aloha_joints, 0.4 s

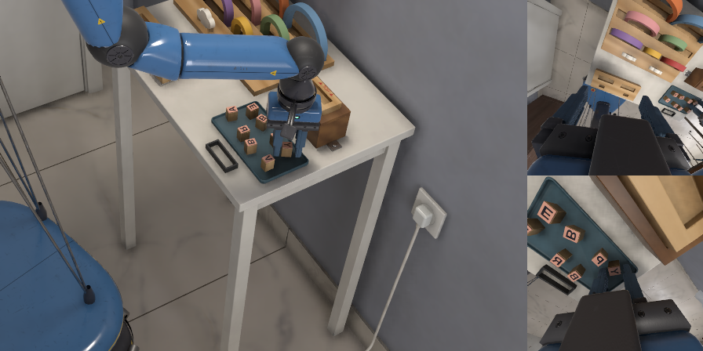R joints 35 12 71 0 -83 -78, 425 -457 32, 0 0 -100, 69 -73 0, 30. L joints -30 30 84 0 -114 30, 530 -41 255, 0 0 -100, 0 -100 0, 94. Torso joints 817. Base. Camera -508 -1109 1243, 53 39 -75, 68 -73 9
[-0.518, 0.521, 1.462, 0.000, -1.983, 0.518, 1.00, 0.611, 0.208, 1.232, 0.002, -1.442, -1.370, 0.32, 0.817, 0.000, 0.000, 0.000]

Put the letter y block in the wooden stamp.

[-0.518, 0.521, 1.462, 0.000, -1.983, 0.518, 1.00, 0.610, 0.210, 1.226, 0.001, -1.437, -1.369, 0.00, 0.817, 0.000, 0.000, 0.000]
